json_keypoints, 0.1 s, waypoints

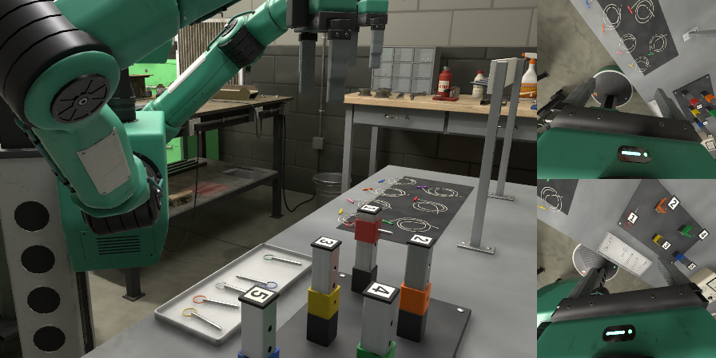R 360 -443 303, 0 0 -100, 0 -100 0, 110. L 570 -100 330, 0 0 -100, 0 -100 0, 110. Camera 163 -1027 354, 21 94 -28, 98 -21 1
{"right": {"points": [360.4, -443.5, 423.5, 360.2, -378.3, 303.5, 360.3, -508.3, 303.4]}, "left": {"points": [569.6, -100.1, 450.3, 569.6, -165.0, 330.2, 569.5, -35.0, 330.3]}}

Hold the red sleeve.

{"right": {"points": [360.4, -443.5, 423.5, 360.2, -398.3, 303.5, 360.3, -488.3, 303.4]}, "left": {"points": [569.6, -100.1, 450.3, 569.5, -145.0, 330.2, 569.5, -55.0, 330.3]}}
